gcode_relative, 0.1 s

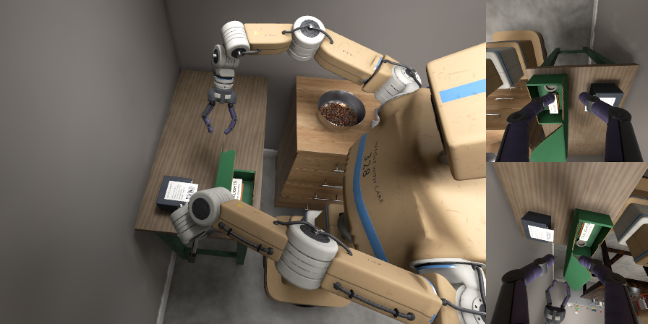R 537 -223 1128, 6 52 -85, -99 -9 -13, 38, tips 0 -28 146, 0 27 147. L 538 108 1076, 0 -21 -98, 100 0 0, 38, tips 0 28 146, 0 -27 147. Base. Camera 430 305 1856, 2 -49 -87, -100 -9 3

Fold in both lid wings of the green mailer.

T1 G91 G1 X-4.0 Y-4.3 Z-8.0 A-3.5 B0.5 C-1.3 S38.0
T2 G91 G1 X0.0 Y0.0 Z0.0 A0.0 B0.0 C0.0 S38.6
